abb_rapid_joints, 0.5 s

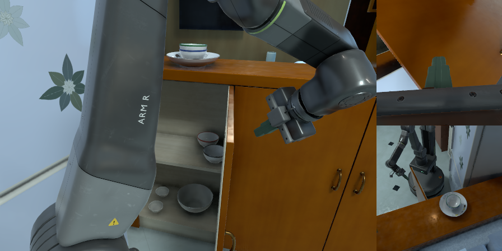R joints 2 25 85 46 79 -12, 493 100 382, -3 71 -70, -6 -71 -71, 0. Torso joints 232. Camera 72 -262 634, 46 78 -41, 86 -50 1
MoveAbsJ [1.6,24.7,85.2,46.1,78.9,-11.7], vmax, fine, tool0;
g_MoveTo 0.0;
Set_torso [231.9];

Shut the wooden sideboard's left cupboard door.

MoveAbsJ [5.6,25.7,93.7,45.7,78.9,-11.5], vmax, fine, tool0;
g_MoveTo 0.2;
